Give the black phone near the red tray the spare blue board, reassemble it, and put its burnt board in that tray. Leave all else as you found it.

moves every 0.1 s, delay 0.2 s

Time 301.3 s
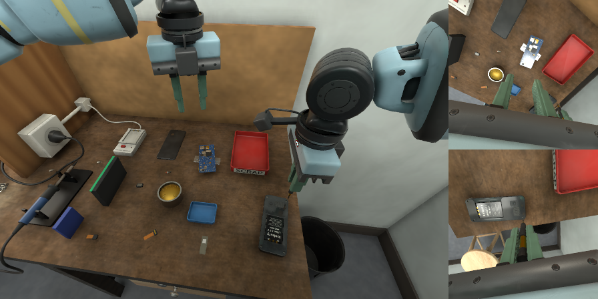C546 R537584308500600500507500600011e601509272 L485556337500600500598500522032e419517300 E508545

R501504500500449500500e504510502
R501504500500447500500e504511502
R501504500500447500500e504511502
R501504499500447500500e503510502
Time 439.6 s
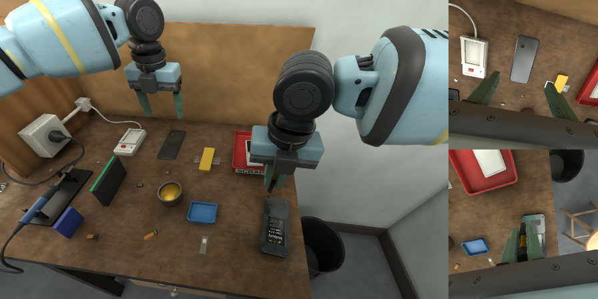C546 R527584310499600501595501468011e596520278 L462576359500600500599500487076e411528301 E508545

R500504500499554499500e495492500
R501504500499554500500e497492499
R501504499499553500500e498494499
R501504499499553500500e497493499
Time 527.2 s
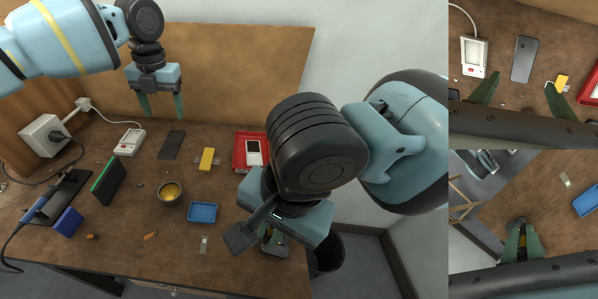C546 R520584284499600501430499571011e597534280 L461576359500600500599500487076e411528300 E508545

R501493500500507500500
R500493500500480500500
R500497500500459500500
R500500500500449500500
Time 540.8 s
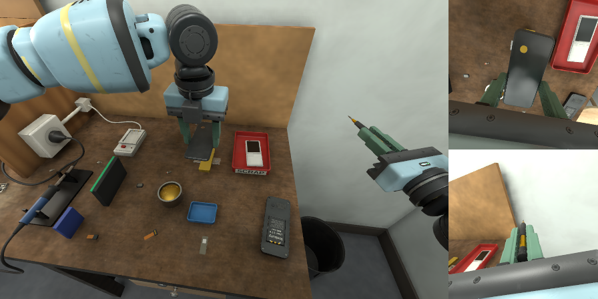C546 R577564332479499598598500521011e641558223 L493576329500600500598500481055e422525303 E508545

L539500466500502499500e531496502
L540500467500502499500
L540501467500502500500
L539502467500502500500
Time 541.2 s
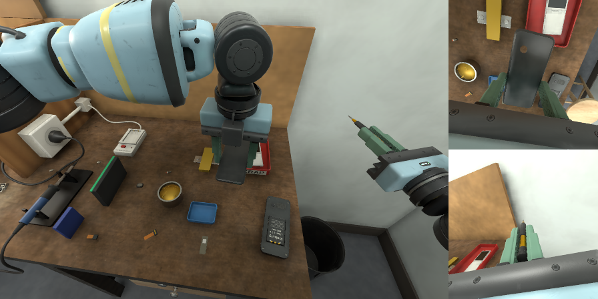C546 R577564332479499598598500521011e641558223 L511576314500600500598500479055e436524304 E508545

L538504468500502500500
L531515474499502500500
L523527481e522512498
L512529490e510513500
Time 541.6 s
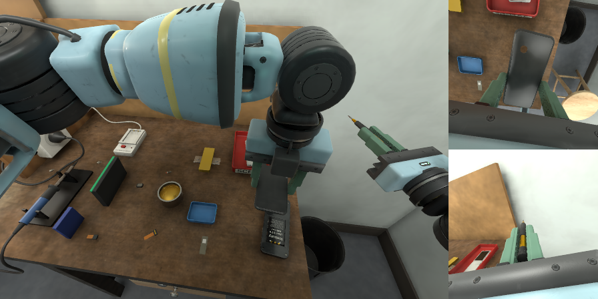C546 R577564332479499598598500521011e641558223 L528578300500600500597501475055e452525302 E508545

L503524497e503511501
L500514500
hold
hold
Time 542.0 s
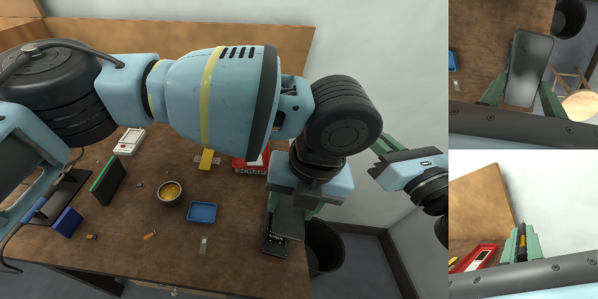C546 R577564332479499598598500521011e641558223 L532589296500600500597500475055e455530302 E508545

hold
L495507496
L491513493501501500500
L490515493
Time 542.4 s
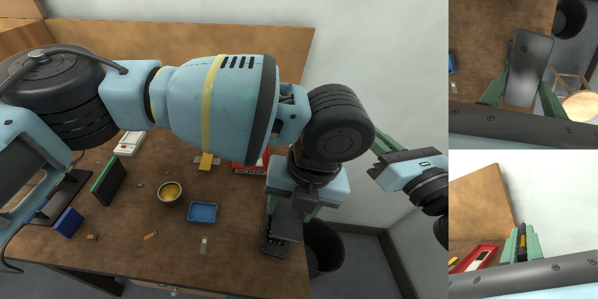C546 R577564332479499598598500521011e641558223 L532590296500600500597500475055e454530303 E508545

L492514494500501500500
L495512496
L498510499
L500508500
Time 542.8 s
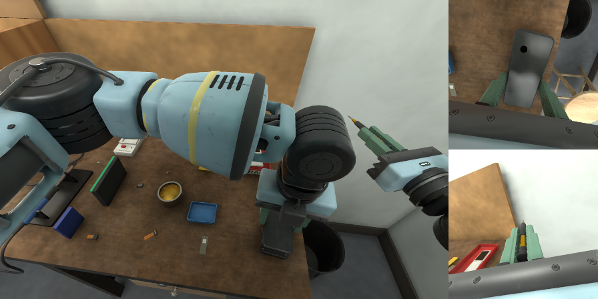C546 R577564332479499598598500521011e641558223 L528597293500600500596500473055e452534304 E508545

L500505500500500500511
L500502500
hold
hold
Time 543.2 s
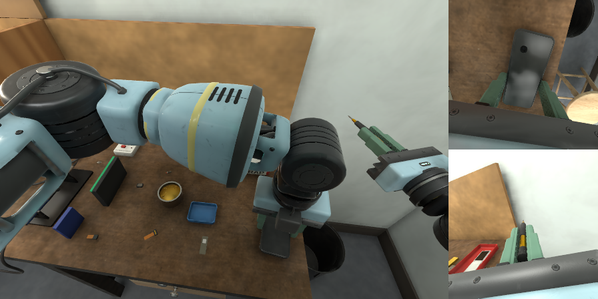C546 R577564332479499598598500521011e641558223 L528599293500600500596500473065e452535304 E508545

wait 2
L501498502
L502495505
L502494507
L501494506
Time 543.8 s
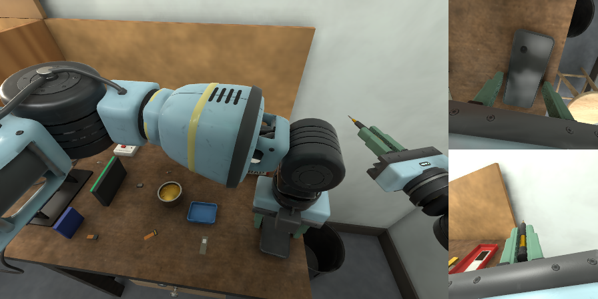C546 R577564332479499598598500521011e641558223 L528599293500600500596500473066e452535304 E508545

hold
L500499502
L500500501500500500464
hold
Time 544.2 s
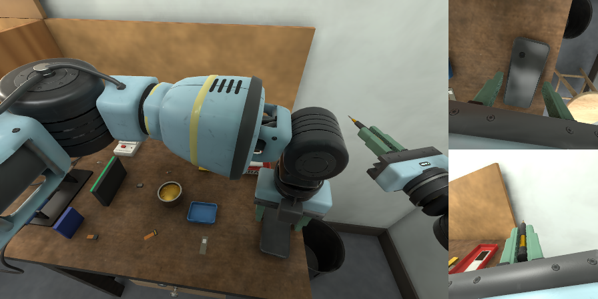C546 R577564332479499598598500521011e641558223 L529597295500600500596500473066e452534304 E508545

hold
hold
hold
hold
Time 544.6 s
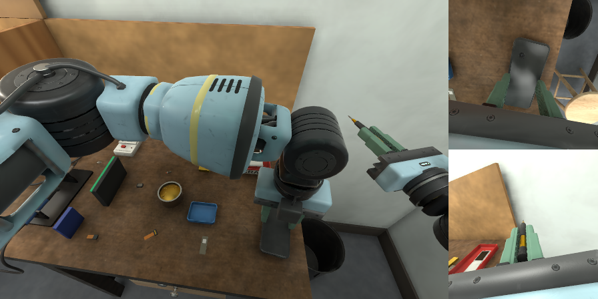C546 R577564332479499598598500521011e641558223 L529597295500600500596500473030e452534304 E508545

L500501500
L501504500
L501508500
L500509500
L499508500
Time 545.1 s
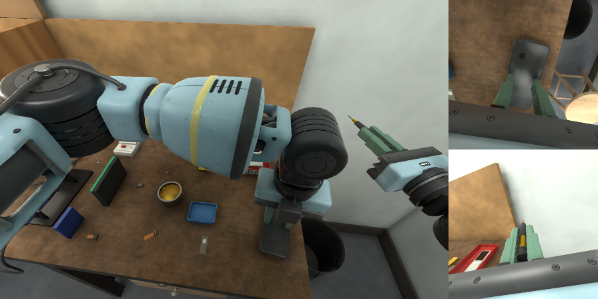C546 R577564332479499598598500521011e641558223 L529598295500600500596500473030e452535304 E508545

L499511500e500502500
L499513500
L500513499
hold
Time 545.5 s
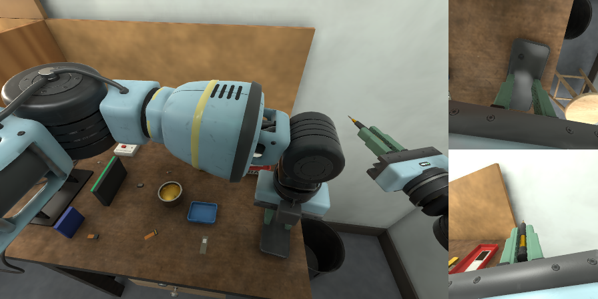C546 R577565332479499598598500521011e641558223 L529599296500600501596500473030e452535304 E508545

L499508499
L499504499
L499499499
L499495499500500500540
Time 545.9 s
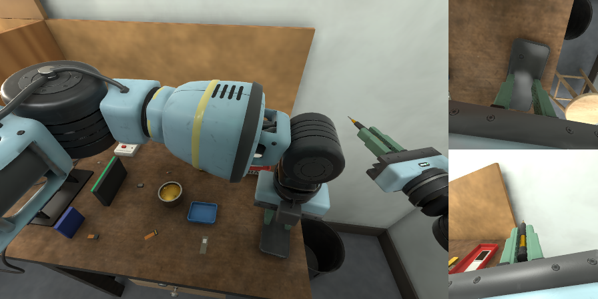C546 R577565332479499598598500521011e641558223 L529599296500600500596500473030e452535304 E508545

L500495500
hold
L500499500
hold
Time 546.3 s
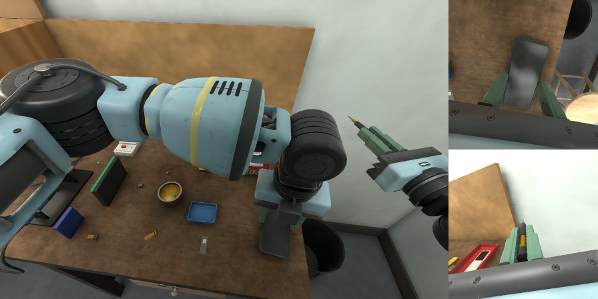C546 R577565332479499598598500521011e641558223 L529598295500600500596500473066e452534304 E508545

hold
hold
L500503498
L499506495
L498507493
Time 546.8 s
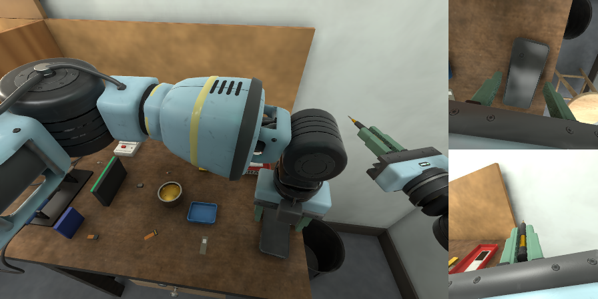C546 R577565332479499598598500521011e641558223 L529598295500600500596500473070e452534304 E508545

L498506494
L499504496
hold
hold
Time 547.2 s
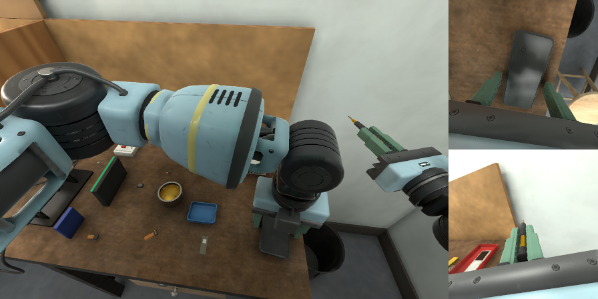C546 R577565332479499598598500521011e641558223 L528601293500600500596500473070e452535304 E508545

L500500500500500500460
L500500500500500500460
L500500500500500500460
L500500500500500500460
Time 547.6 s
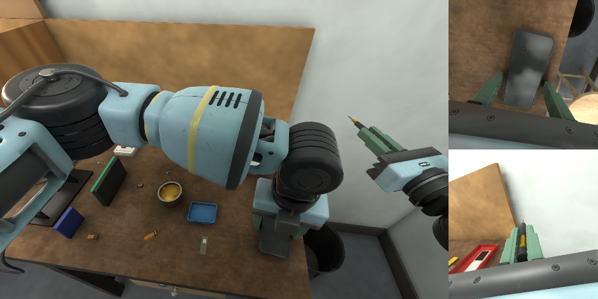C546 R577565332479499598598500521011e641558223 L528601293500600500596500473056e452535304 E508545

L500500500500500500490
L500500500500500500490
L500500500500500500490
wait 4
L500494500
L501487501
L505482503
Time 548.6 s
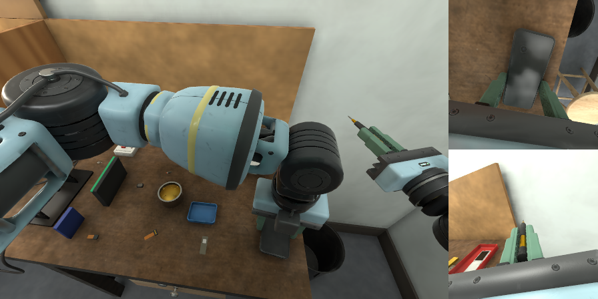C546 R577565332479499598598500521011e641558223 L528600292500600500596500473055e452535304 E508545

L508481505
L509482506
L508486506
L505492504
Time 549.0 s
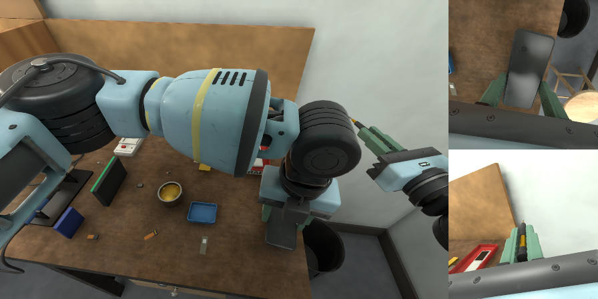C546 R577565332479499598598500521011e641558223 L531592295500600500596500473055e454532303 E508545

Le502495499
hold
hold
hold
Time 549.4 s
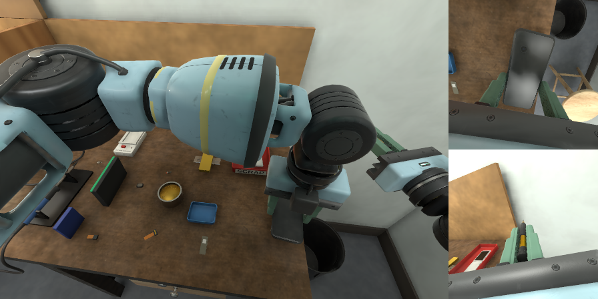C546 R577564332479499598598500521011e641558223 L532590296500600501596500473055e455529302 E508545

L500490500
L498479501
L490471508
L480470516500499500500
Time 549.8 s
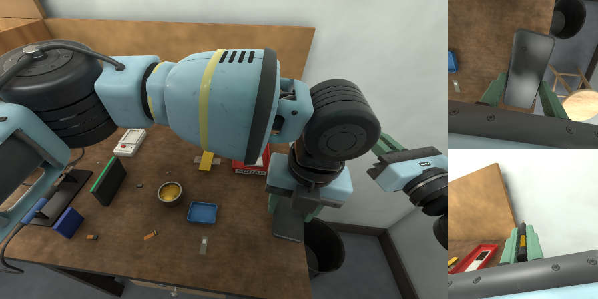C546 R577564332479499598598500521011e641558223 L532585296500600500596500473055e454527302 E508545

L471480525499498500500
L464492531499498500500e464495503
L461499533500498500500
L461499533501498500500
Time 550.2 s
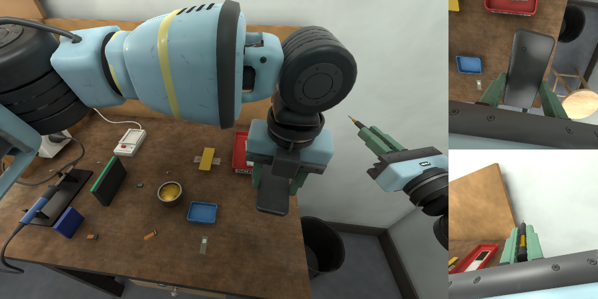C546 R577564332479499598598500521011e641558223 L520577306500600499597500476055e442524303 E508545

L461500533500498501500
L461500533500498501500
L461500533500497500500
L461499533e472501496
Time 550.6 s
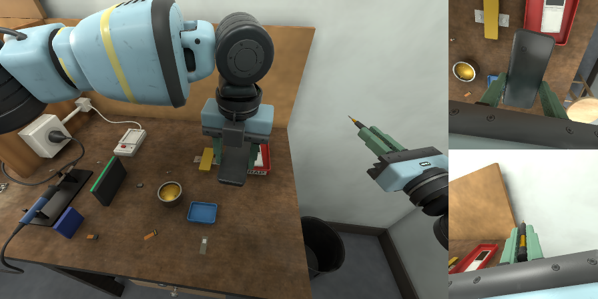C546 R577564332479499598598500521011e641558223 L502577321500600500598500479055e427526303 E508545

L461499533500498500500e475499495
L462500533501498500500
L462500533501498500500
L461500533500497500500
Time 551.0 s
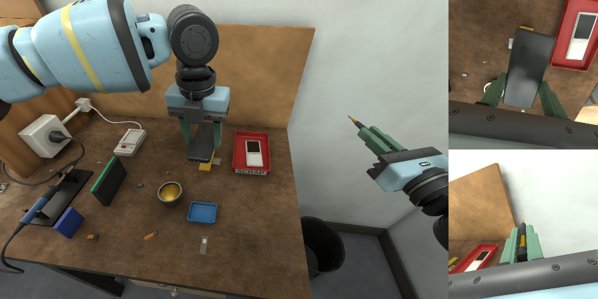C546 R577565332479499598598500521011e641558223 L485577335500600500598500482055e415527301 E508545

L461500533
L462503533500498501500
L469514527501498501500e492506498
L477526520501498500500e493511499
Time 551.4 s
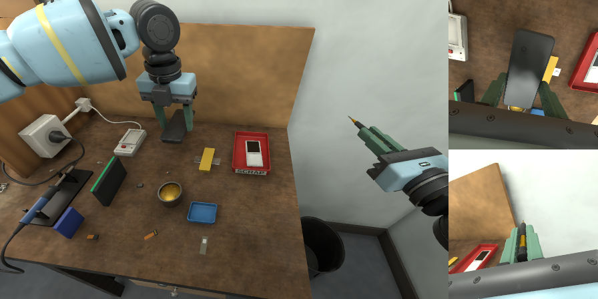C546 R577565332479499598598500521011e641558223 L468577350500600499599500485055e409529300 E508545

L487535511e495516500
L496539504e498518501
L500535501e500515501
L501528500e501510501
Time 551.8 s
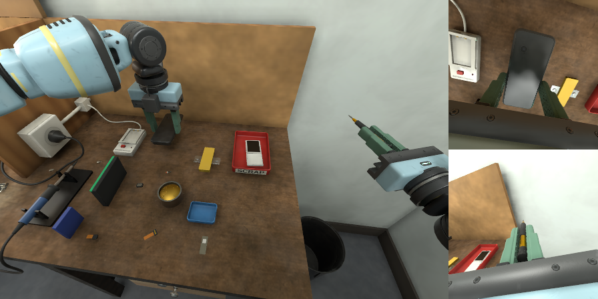C546 R577564332479499598598500521011e641558223 L461591356500600500599500487055e407535300 E508545

L501519500e500508500
L500512499
L500505500
hold
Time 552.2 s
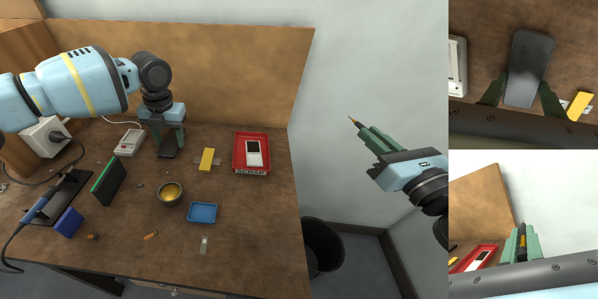C546 R577565332479499598598500521011e641558223 L461601356500600501599500487055e407539300 E508545

hold
L500503500499500500517
hold
hold
